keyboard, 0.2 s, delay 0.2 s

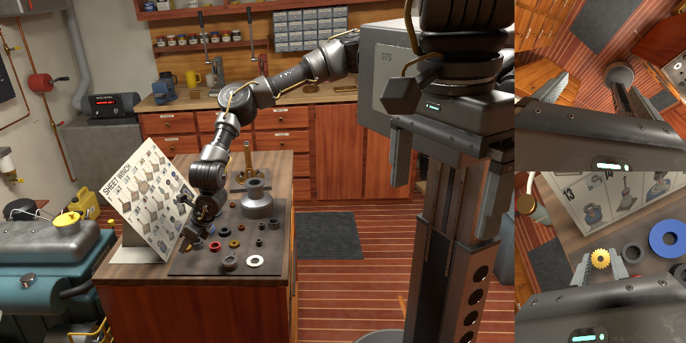R -280 710 963, -52 84 18, 33 0 94, 33. L 177 229 363, 0 100 0, -39 0 92, 110. Base. Camera 771, -4 44 89, 100 9 0

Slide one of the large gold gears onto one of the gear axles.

R> d17 r10 w43 e6 x8
